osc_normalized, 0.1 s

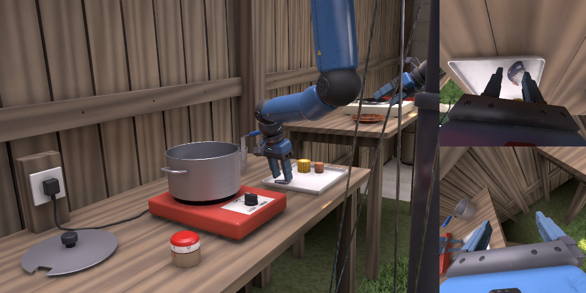R 463 -296 233, 69 44 -57, 30 -90 -32, 94. L 338 195 39, 9 -25 -96, 93 36 0, 42. Base. Camera -745 715 423, 94 -27 -23, -29 -96 -6

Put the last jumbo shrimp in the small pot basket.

[0.000, 0.000, 0.000, 0.000, 0.000, 0.000, -1.00, 0.003, -0.008, -0.026, 0.000, 0.000, 0.000, 0.17, 0.000, 0.000, 0.000]
